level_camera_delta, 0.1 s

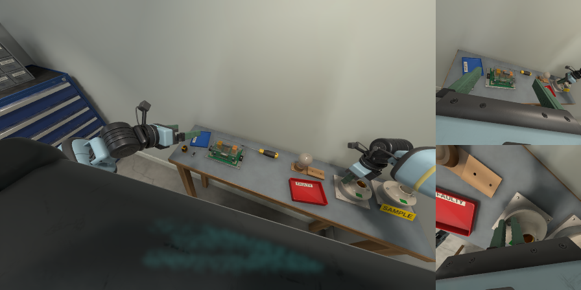R 557 572 299, -1 100 -1, 91 1 42, 13. L -118 361 386, 61 45 66, 79 -27 -55, 110. Base. Camera 641, 0 75 66, 100 0 0

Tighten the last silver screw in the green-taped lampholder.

R499501498500441500500 L500500500 B500500500
